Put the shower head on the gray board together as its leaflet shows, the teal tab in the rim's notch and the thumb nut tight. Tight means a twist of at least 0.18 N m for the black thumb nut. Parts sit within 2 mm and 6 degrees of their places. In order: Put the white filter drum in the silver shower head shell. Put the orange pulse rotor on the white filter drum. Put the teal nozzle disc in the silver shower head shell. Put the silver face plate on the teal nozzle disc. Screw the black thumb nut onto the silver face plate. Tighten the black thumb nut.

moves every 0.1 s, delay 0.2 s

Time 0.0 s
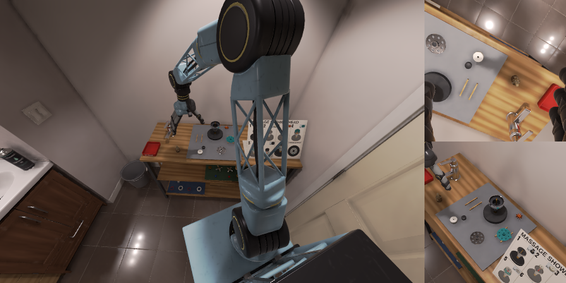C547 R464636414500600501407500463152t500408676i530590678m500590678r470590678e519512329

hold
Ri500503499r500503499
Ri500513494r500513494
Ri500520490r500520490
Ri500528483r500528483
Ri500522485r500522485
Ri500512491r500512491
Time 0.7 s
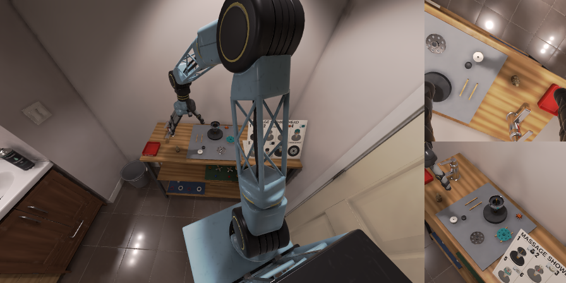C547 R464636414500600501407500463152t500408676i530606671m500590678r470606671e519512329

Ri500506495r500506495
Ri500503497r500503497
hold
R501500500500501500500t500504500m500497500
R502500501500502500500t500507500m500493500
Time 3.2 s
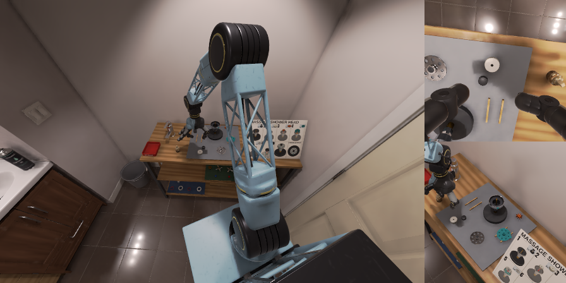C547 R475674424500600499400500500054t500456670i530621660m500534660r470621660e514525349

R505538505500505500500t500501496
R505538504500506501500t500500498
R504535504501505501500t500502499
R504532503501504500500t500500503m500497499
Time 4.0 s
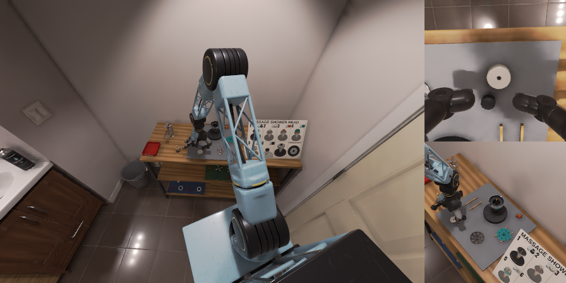C547 R478704427500600500401500514042t500464660i530620661m500529659r470620661e509541366

Rt500501499
hold
R500500500
R499504499
R498511496
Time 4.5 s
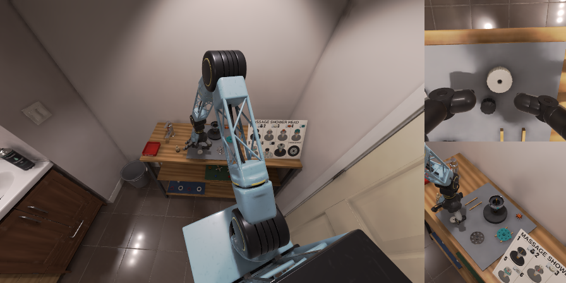C547 R478706427500600500401500514044t500465658i530620661m500532660r470620661e508543367

R499515495
R499516497t500502500
R500513499t500505500m500497501
R500510500t500506500m500493501
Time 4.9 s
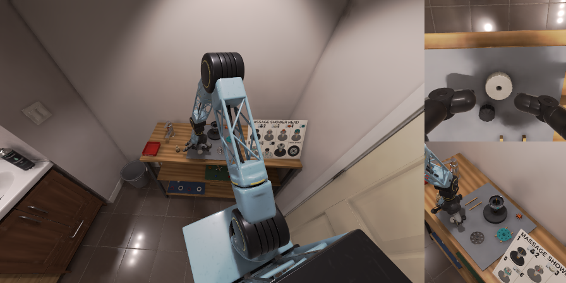C547 R478709426500600500401500514044t500465658i530620661m500533660r470620661e507545369

R500506500t500505500m500494500
Rt500504500m500495500
R500501500t500503500m500495500
Rt500503500m500496500
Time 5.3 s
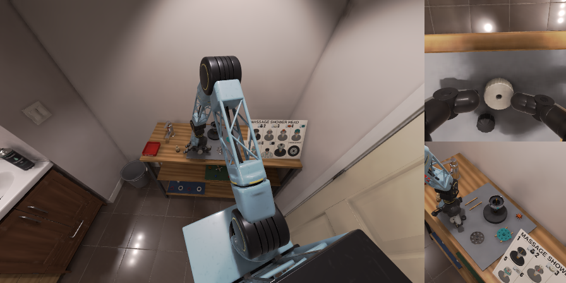C547 R478714425500600500401500514034t500470658i530620661m500527660r470620661e506548371

Rt500503500
R500499500t500500499i500504496m500498499r500504496
R500495500t500502499i500502498m500495498r500502498
R500488500i500504496m500499500r500504496
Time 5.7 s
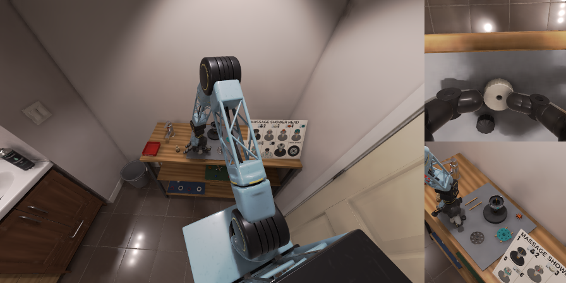C547 R478715425500600500401500514026t500473658i530620661m500523660r470620661e506548371

R502479503i500504496m500498499r500504496
R505472509t500501500i500503497m500502501r500503497
R507471513
R508475514i500506495m500502501r500506495
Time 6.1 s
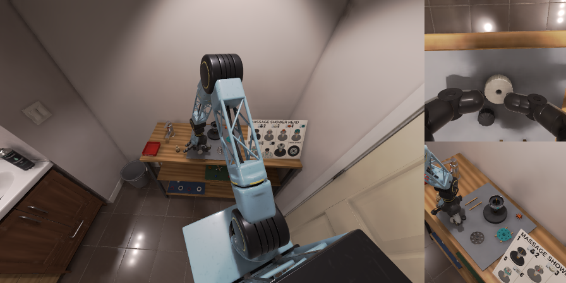C547 R478710426500600500401500514022t500475658i530619662m500520659r470619662e507545369

R506484509i500507494r500507494
R502493504i500508493r500508493
R500499501i500503497r500503497
hold
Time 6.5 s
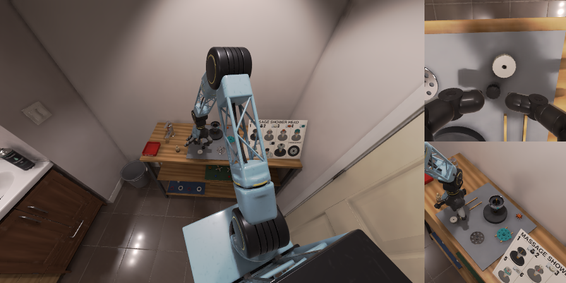C547 R481699431500600500401500514024t500475658i530622660m500522660r470622660e512540366

hold
R497502497t500497500m500504500
R493504493t500493500m500508500
R490505491t500490501m500510500
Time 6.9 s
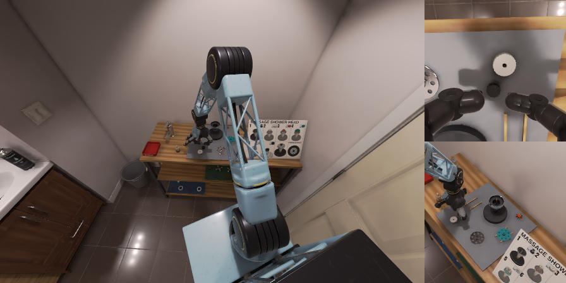C547 R481699431500600500401500514024t500475658i530624657m500522660r470624657e512540366

R489504490
R493508492t500495500
R497514496
R500519499
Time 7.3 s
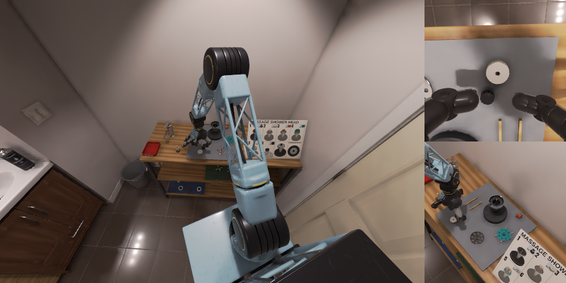C547 R477701428500600500401500514041t500467658i530624657m500531660r470624657e509540365

R500521501
R500521500
R500520500t500502500
R500517500t500506500m500496500
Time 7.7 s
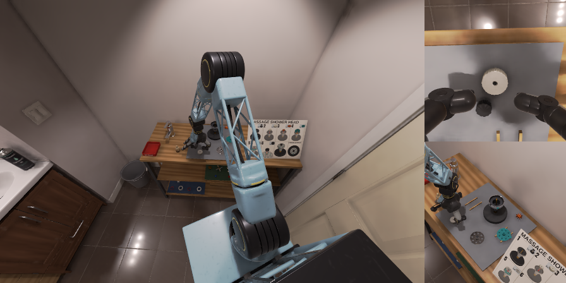C547 R476708427500600500401500514044t500465658i530624657m500533660r470624657e507545369

R501513500t500507500m500495500
R500508500m500495500
R500504500t500504500m500495500
Rt500498500m500495500
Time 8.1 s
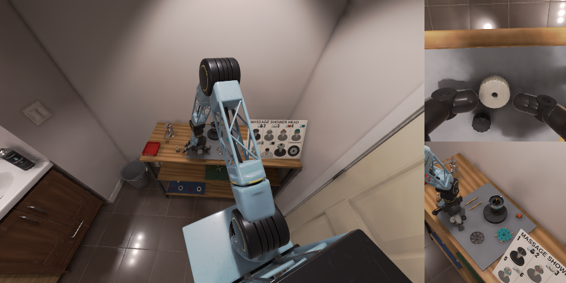C547 R476716427500600500401500514037t500469658i530624657m500530660r470624657e505549372

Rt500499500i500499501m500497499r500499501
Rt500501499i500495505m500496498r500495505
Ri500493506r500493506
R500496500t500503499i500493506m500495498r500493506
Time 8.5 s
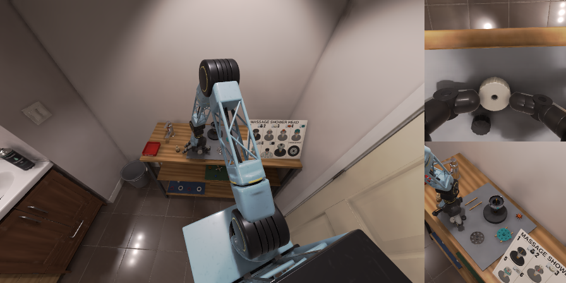C547 R476717427500600500401500514033t500470657i530624657m500527660r470624657e505550373

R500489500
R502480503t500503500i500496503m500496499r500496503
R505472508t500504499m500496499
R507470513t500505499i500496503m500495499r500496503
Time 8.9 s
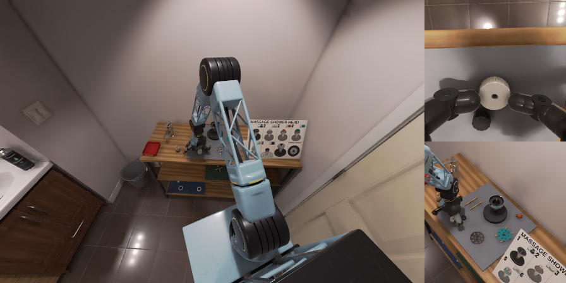C547 R476715427500600500401500514032t500470657i530617663m500525659r470617663e505549371

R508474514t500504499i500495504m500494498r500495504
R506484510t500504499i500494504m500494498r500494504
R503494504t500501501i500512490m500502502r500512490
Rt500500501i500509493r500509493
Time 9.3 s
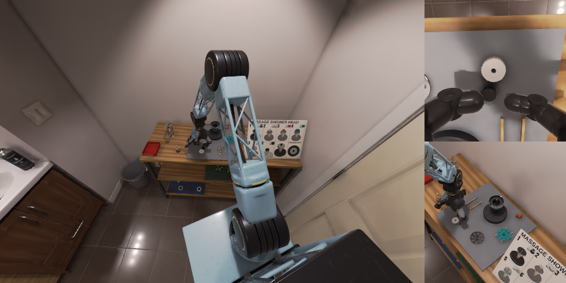C547 R479702432500600500401500514022t500475657i530612667m500520658r470612667e510543368

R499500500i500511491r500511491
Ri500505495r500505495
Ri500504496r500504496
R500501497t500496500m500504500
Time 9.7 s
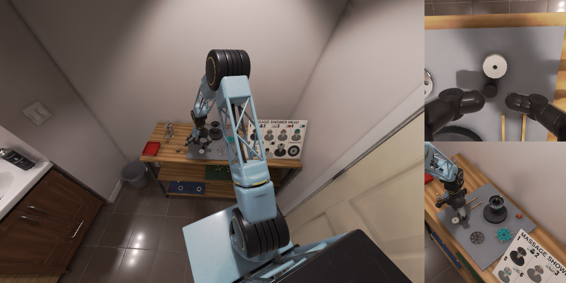C547 R480701433500600500401500514023t500475658i530621661m500522660r470621661e511542368

R500503492t500493500m500507500
R499504489t500490501m500510500
R499504489m500507500
R499508493t500495500
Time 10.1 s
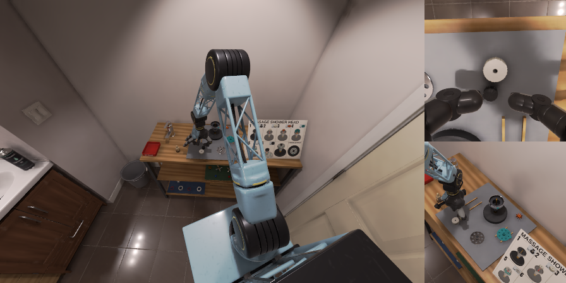C547 R479702430500600500401500514032t500471657i530624657m500527660r470624657e511542367

R500513497t500498500
R500518499
R500519500
R500519500500501500500
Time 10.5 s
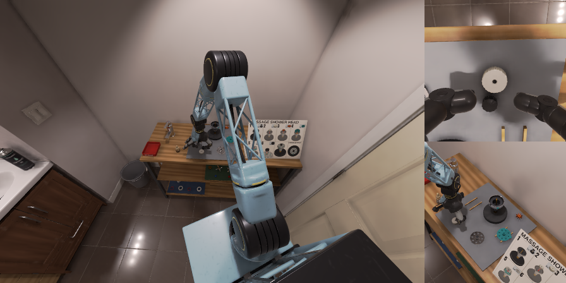C547 R479707428500600500401500514043t500465658i530624657m500532660r470624657e509543368

R501518500t500503500m500499500
R501515499t500506500m500495500
R500511500t500507500
R500507500m500495500
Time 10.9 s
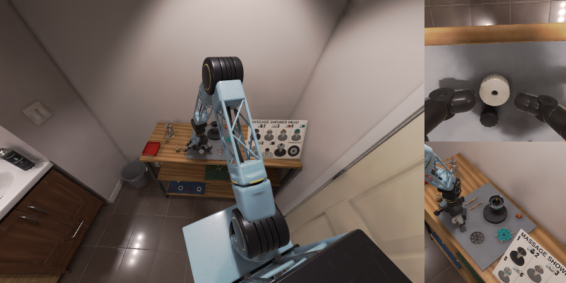C547 R479715428500600500401500515042t500466658i530624657m500532660r470624657e508548372

R500503500m500495500
Rt500499500i500500501m500497499r500500501
Rt500501499i500496504m500495498r500496504
R500502500i500494505r500494505
Rt500502499i500493506m500495498r500493506
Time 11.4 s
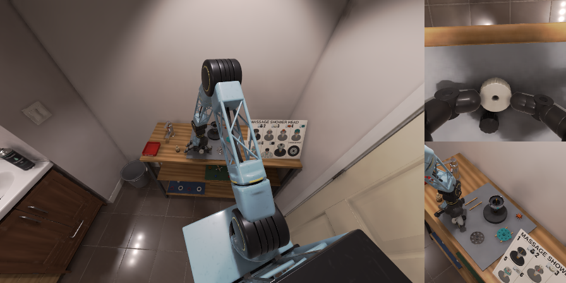C547 R479717428500600500401500515034t500471658i530624657m500528661r470624657e507550373

R500496500i500493505r500493505
R500488500i500493505r500493505
R502478504
R505471509t500504499i500495504m500495498r500495504
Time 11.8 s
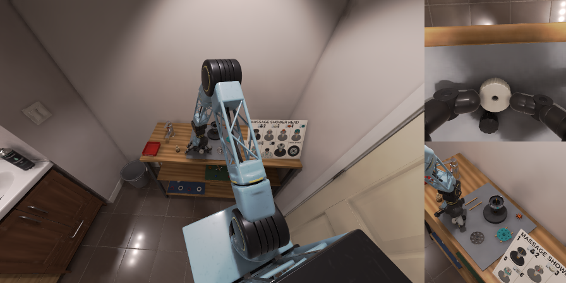C547 R479717428500600500401500515033t500470657i530617663m500527660r470617663e507550373

R507470513i500494504m500494498r500494504
R507475513t500505499i500493504m500493498r500493504
R504484509t500505498i500495503m500492498r500495503
Rt500506498i500494504r500494504
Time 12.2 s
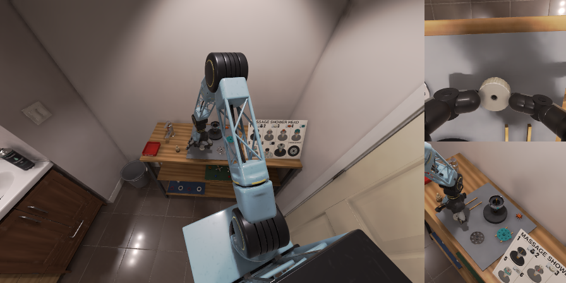C547 R481706431500600500401500515032t500470658i530611668m500526659r470611668e511544369

Rt500507497i500493504m500491497r500493504
hold
R500499500
R502494504i500496502r500496502
